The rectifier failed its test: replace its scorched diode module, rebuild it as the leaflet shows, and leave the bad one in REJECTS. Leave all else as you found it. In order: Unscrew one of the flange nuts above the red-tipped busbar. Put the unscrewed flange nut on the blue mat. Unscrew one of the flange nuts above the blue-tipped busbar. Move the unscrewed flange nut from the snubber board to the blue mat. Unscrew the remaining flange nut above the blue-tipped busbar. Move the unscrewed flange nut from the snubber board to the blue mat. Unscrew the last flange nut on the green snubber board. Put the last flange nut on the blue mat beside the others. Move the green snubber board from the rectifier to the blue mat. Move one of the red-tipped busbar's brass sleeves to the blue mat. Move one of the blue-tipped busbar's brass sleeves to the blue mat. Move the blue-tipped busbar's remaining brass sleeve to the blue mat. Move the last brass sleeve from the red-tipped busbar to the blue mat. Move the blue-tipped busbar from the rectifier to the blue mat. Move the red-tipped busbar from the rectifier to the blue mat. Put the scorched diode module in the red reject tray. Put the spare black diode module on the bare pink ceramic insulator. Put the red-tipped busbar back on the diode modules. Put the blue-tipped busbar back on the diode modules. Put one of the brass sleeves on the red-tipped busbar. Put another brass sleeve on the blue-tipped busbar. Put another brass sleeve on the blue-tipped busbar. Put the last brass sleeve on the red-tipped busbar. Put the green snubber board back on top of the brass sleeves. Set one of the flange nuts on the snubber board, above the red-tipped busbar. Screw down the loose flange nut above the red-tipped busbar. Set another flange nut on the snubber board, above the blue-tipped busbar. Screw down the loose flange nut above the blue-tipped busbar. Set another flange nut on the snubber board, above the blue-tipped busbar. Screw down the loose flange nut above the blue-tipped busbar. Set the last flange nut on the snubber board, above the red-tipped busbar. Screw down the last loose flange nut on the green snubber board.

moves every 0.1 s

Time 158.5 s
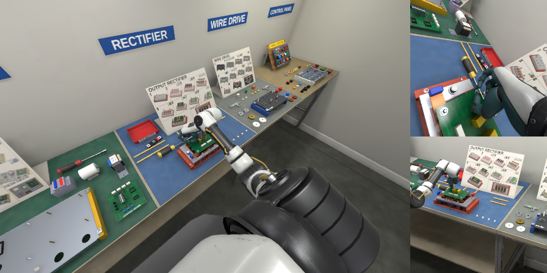C547 R479653381492600502405492530009t518529606i522562608m506545563r490542557l478542552e547621308 E461548

R500496497501549500500t500502500i498501500m500499507r500500504l500499503
R499497498501548500500i497501500m500499507r500499503l501498505
R499498499501548500500m500500506r501497504l500500503
R500499499501549499500i498500500m500500504r500498504l500500503
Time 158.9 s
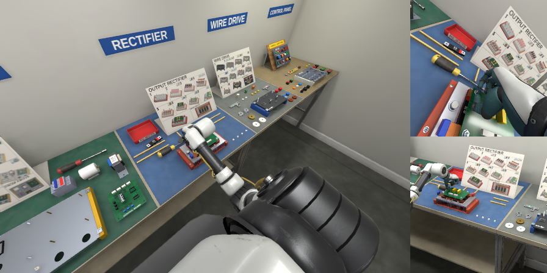C547 R480652381495600507447491584007t518531606i519563608m506543571r490540561l478540556e536629293 E461548

R500500498500550499500r500499503l500500502
R500500497500552499500m500500502r500500502
R499500497500555499500r500500502
R499500498501549498500l501500501
